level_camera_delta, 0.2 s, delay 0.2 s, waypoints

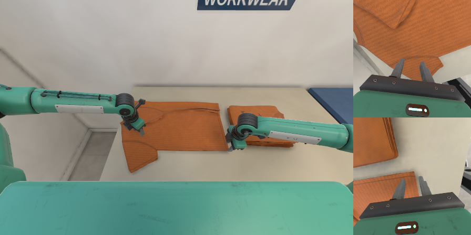R 287 606 265, 0 100 -1, 0 -1 -100, 37. L -205 553 326, 1 100 0, 81 0 -59, 44. Base. Head 0 53. Camera 657, 0 80 60, 100 0 0

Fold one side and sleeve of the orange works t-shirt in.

R500500499 L495500480500529500497 E500500
